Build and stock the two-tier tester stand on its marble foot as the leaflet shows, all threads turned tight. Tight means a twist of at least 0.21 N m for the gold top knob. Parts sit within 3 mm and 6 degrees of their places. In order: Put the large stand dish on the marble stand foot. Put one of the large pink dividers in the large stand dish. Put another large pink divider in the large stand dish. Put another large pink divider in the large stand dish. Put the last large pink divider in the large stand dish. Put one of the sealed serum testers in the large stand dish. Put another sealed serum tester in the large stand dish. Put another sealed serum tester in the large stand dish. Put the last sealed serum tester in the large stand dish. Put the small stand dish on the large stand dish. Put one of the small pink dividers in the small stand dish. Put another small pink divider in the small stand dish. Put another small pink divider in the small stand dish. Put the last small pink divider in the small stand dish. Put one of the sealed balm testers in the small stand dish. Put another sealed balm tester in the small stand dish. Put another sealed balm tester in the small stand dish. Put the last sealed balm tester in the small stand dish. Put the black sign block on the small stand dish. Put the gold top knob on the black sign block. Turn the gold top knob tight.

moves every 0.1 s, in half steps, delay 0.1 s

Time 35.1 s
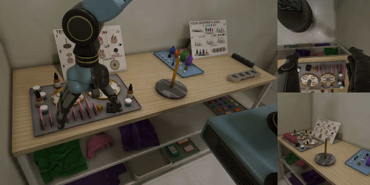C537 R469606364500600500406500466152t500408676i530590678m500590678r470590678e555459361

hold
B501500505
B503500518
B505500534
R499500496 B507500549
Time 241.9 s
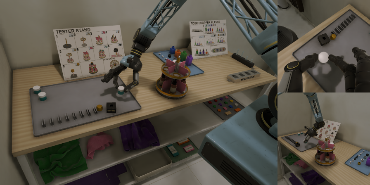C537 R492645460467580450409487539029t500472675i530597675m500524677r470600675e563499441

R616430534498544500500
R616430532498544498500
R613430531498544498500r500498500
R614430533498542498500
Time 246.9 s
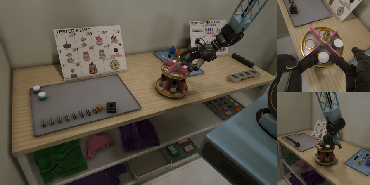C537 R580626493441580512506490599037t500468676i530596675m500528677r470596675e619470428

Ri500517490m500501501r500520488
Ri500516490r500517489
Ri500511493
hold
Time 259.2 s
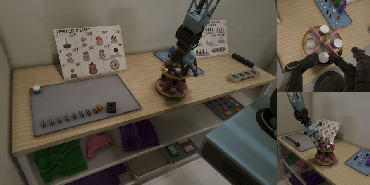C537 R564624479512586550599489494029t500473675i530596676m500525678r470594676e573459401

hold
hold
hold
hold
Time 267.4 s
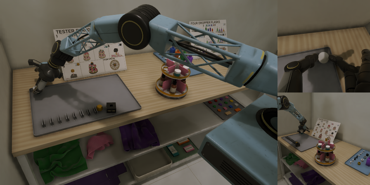C537 R377660461440580499482488597029t500472675i530617663m500524677r470615665e504549406

Ri500492505r500493505
Ri500492505r500497502
Ri500492505
R500490500i500492505r500503498
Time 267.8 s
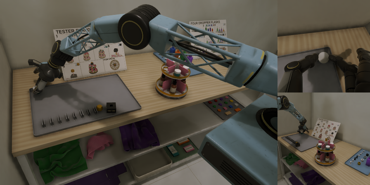C537 R377660461440580499482488597029t500472676i530607670m500524677r470605672e504549406

R500474500
R510450503500494500500
R527430506500486500500
R557430516500472498500
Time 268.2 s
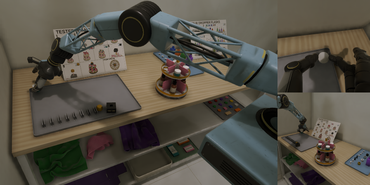C537 R377655461440580498480487597029t500472676i530599675m500524677r470606672e504545406

R591450528500454498500e555442563
R616468532498440498500e561464578
R626474535498432498500e561482578
R628472535498430498500e559496573
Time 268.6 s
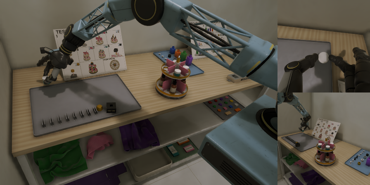C537 R394644465444581482453487587029t500472676i530599675m500524677r470606672e514532417

R628472535498430498500e551508566
R628474537496432499500e542520557
R628474537497432496500
R630476536497430496500
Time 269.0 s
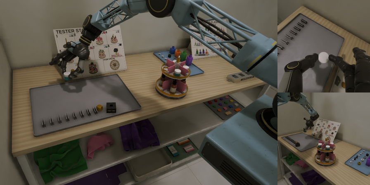C537 R421638471459581458418486555029t500472676i530599675m500524677r470606672e525530429

R628474535497430496500
R628474533497430496500
R625472531497432496500
R627474529497432496500
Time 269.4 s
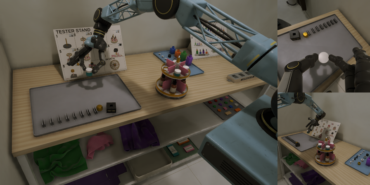C537 R448632477484581444401487510029t500472676i530599675m500524677r470606672e532533437

R625476529499430496500
R625474527499430496500
R625472527499430496500
R627472529500430498500
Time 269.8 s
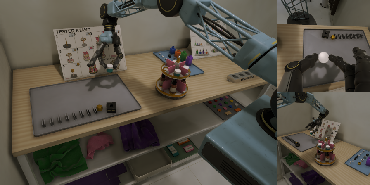C537 R474627483512581443408488462029t500472676i530599675m500524677r470606672e536530439

R627472529500432498500e511436480
R627472527501432496500e513426474
R627472527501430496500
R627472527502430498500
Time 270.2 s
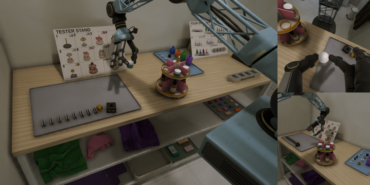C537 R501622488537582456436488424029t500472676i530599675m500524677r470606672e540517436

R627472527502432498500
R622476521502440498500
R613488515502454498500
R604500510502470498500
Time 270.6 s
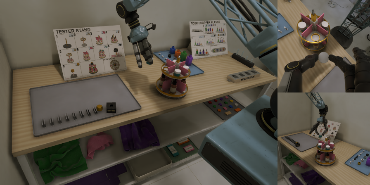C537 R527617494553582478477488403029t500472676i530599675m500524677r470606672e548498430

R589510504502482498500
R571512500
R550512499500496500500
R531508502
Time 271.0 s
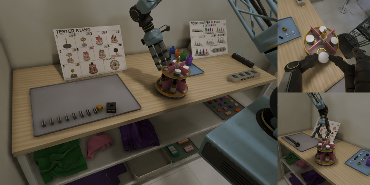C537 R546618495557581487492489401029t500472676i530599675m500524677r470606672e555489428

hold
R502500500t500515495m500480494
hold
R502500500
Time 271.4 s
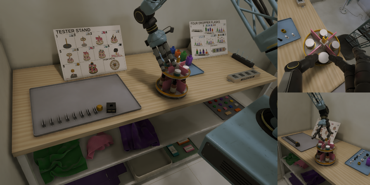C537 R550619495556582487493489401029t500472676i530599675m500524677r470606672e557488428

hold
hold
hold
R502508500500500498500
R504516499
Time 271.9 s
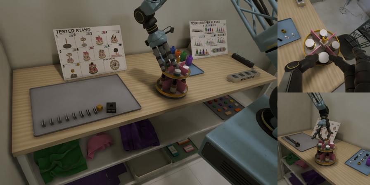C537 R550619495557581487493489401029t500473676i530599675m500525678r470606672e557488428

R504522501
R502520502498500500500
R502516500e490512503
R500514500e490508501
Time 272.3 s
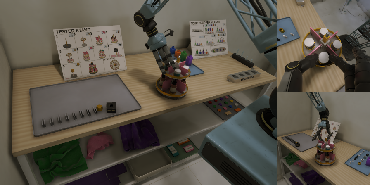C537 R551623495557581486493488401029t500473676i530599675m500525678r470606672e556491430

R498512498
R500510500
hold
R500502500
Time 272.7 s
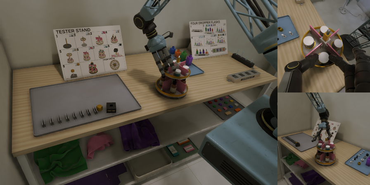C537 R551626495557581486493488401029t500473675i530599675m500525678r470606672e554492431

hold
R500500500
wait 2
Rt500507498m500489497r500501499
Rt500501500m500499500r500501500
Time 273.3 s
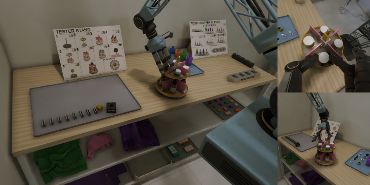C537 R551626495557581486493488401029t500473675i530599675m500525678r470606672e554492431

Rt500499500m500501500r500501500
hold
Rt500499500
Rt500499500m500500499
Rt500496500m500503500
Rm500504500
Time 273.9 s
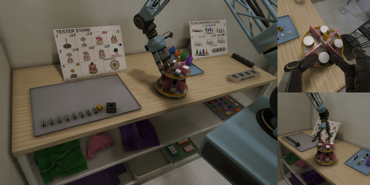C537 R551626495557581486493488401034t500470676i530599675m500527678r470605672e554492431

Rm500503500
Rt500499500i500512492r500508494
R496490501i500514491r500512492
R488474502i500513492
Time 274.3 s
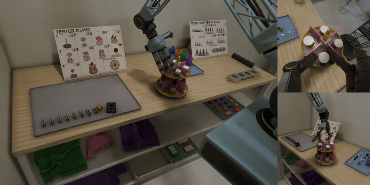C537 R551626495557581486493488401040t500468676i530604672m500531678r470606671e554492431

R484464500i500509494r500510493
R484466500i500509493r500509493
R488476500i500509493r500509492
Ri500507494r500506495
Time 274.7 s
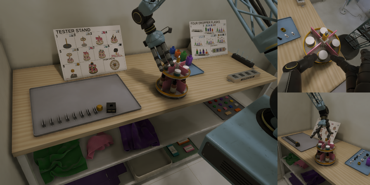C537 R547619495557581486493488401040t500468676i530618663m500531678r470618663e555490429

Ri500505496r500505496
hold
Rr500504496
R493498493t500496500m500503500
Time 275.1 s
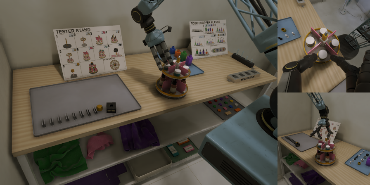C537 R547619495557581486493488401040t500468676i530625657m500531678r470622660e555489428

R479500479t500493500m500507500
R456502458500500502500t500491500m500508500r500505496
R430506433501500504500
R412510417501498506500r500503497
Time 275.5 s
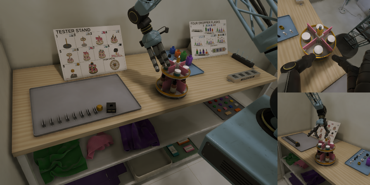C537 R541619489556581486493488401053t500461676i530624657m500537678r470623658e553489426

R407518412503496510500
R407528414502496518500
R408536416503496524500e481484464
R408544418504494528500
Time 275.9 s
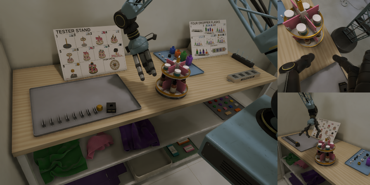C537 R521624471549587490497490401057t500459676i530624657m500539678r470625657e547486419

R408550420502492532500
R410554422503490536500
R413554425503490538500
R413554423501490538500
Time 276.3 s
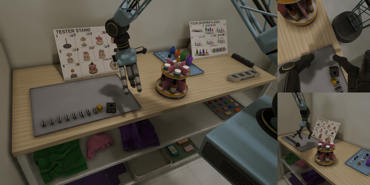C537 R501635455530595495505493400058t500458676i530624657m500539678r470625657e544484413

R413554423501490536500
R422554434501490534500e485510496
R434552445500490528500
R457544464499494520500
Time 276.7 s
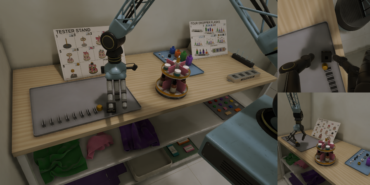C537 R483646440507600498513497401058t500458676i530624657m500539678r470625657e541485411

R479536483
R494524497499500506500
hold
hold
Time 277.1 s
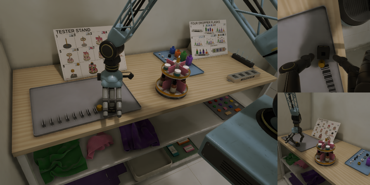C537 R478653437501600497515497401058t500458676i530624657m500539678r470625657e538488412

hold
hold
hold
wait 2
R502512500502498500500
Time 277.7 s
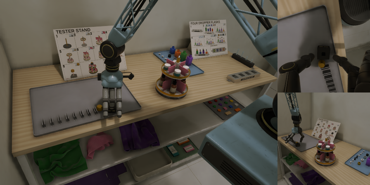C537 R478653437500600497515497401058t500458676i530624657m500539678r470625657e538488413

R502524500502498498500
R500532500
R498532500
R500528500
